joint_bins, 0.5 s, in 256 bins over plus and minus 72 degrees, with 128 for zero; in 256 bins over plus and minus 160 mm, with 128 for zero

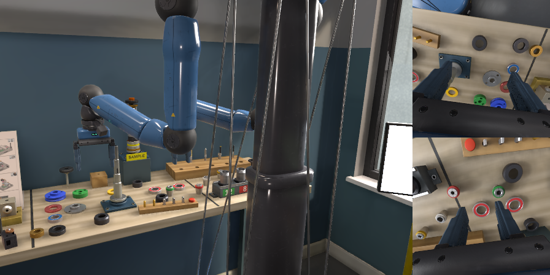R joints -45 12 91 0 -103 47, 384 88 151, 0 -1 -100, 4 100 -1, 46. L joints 45 -7 122 0 -115 -45, 291 425 202, 0 0 -100, 0 100 0, 94. Torso joints 845. Base. Camera -784 537 548, 88 -42 -24, -43 -90 2

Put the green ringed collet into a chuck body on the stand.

125 136 112 128 136 136 126 128 128 127 128 128 128 255 128 128 128 128
